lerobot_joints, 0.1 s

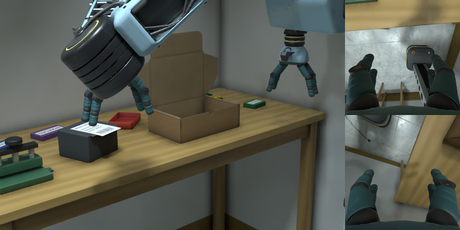R joints 29 42 -28 79 48 -91 -11, 494 -366 921, 0 0 -100, 92 40 0, 112, tips 19 -66 131, 19 66 131, -19 66 131, -19 -66 131. L joints 7 51 -17 121 53 -103 125, 377 292 990, 0 0 -100, 0 -100 0, 112, tips 19 66 131, 19 -66 131, -19 -66 131, -19 66 131. Torso joints 842. Base. Camera -518 747 1274, 80 -53 -28, -56 -83 -2
{"right_j1.pos": 28.6, "right_j2.pos": 41.7, "right_j3.pos": -27.9, "right_j4.pos": 78.5, "right_j5.pos": 47.6, "right_j6.pos": -90.8, "right_j7.pos": -11.4, "right_grip.pos": 100, "right_thumb_x.pos": 18.6, "right_thumb_y.pos": -66.0, "right_thumb_z.pos": 131.1, "right_index_x.pos": 18.6, "right_index_y.pos": 65.9, "right_index_z.pos": 131.1, "right_middle_x.pos": -18.6, "right_middle_y.pos": 65.9, "right_middle_z.pos": 131.1, "right_ring_x.pos": -18.6, "right_ring_y.pos": -65.9, "right_ring_z.pos": 131.1, "left_j1.pos": 7.1, "left_j2.pos": 50.9, "left_j3.pos": -16.7, "left_j4.pos": 120.7, "left_j5.pos": 52.7, "left_j6.pos": -103.3, "left_j7.pos": 124.6, "left_grip.pos": 100, "left_thumb_x.pos": 18.6, "left_thumb_y.pos": 66.1, "left_thumb_z.pos": 131.0, "left_index_x.pos": 18.6, "left_index_y.pos": -66.1, "left_index_z.pos": 131.0, "left_middle_x.pos": -18.6, "left_middle_y.pos": -66.1, "left_middle_z.pos": 131.0, "left_ring_x.pos": -18.6, "left_ring_y.pos": 66.2, "left_ring_z.pos": 131.0, "t1.pos": 841.7, "forward.pos": 0.0, "left.pos": 0.0, "turn_left.pos": 0.0}

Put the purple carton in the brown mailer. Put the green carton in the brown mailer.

{"right_j1.pos": 28.9, "right_j2.pos": 41.4, "right_j3.pos": -28.0, "right_j4.pos": 78.0, "right_j5.pos": 47.5, "right_j6.pos": -90.8, "right_j7.pos": -11.6, "right_grip.pos": 100, "right_thumb_x.pos": 18.6, "right_thumb_y.pos": -65.8, "right_thumb_z.pos": 131.2, "right_index_x.pos": 18.6, "right_index_y.pos": 65.7, "right_index_z.pos": 131.2, "right_middle_x.pos": -18.6, "right_middle_y.pos": 65.7, "right_middle_z.pos": 131.2, "right_ring_x.pos": -18.6, "right_ring_y.pos": -65.7, "right_ring_z.pos": 131.2, "left_j1.pos": 7.4, "left_j2.pos": 50.7, "left_j3.pos": -16.9, "left_j4.pos": 120.4, "left_j5.pos": 52.6, "left_j6.pos": -103.5, "left_j7.pos": 124.5, "left_grip.pos": 100, "left_thumb_x.pos": 18.6, "left_thumb_y.pos": 66.1, "left_thumb_z.pos": 131.0, "left_index_x.pos": 18.6, "left_index_y.pos": -66.1, "left_index_z.pos": 131.0, "left_middle_x.pos": -18.6, "left_middle_y.pos": -66.1, "left_middle_z.pos": 131.0, "left_ring_x.pos": -18.6, "left_ring_y.pos": 66.2, "left_ring_z.pos": 131.0, "t1.pos": 841.7, "forward.pos": 25.7, "left.pos": 2.0, "turn_left.pos": -0.9}
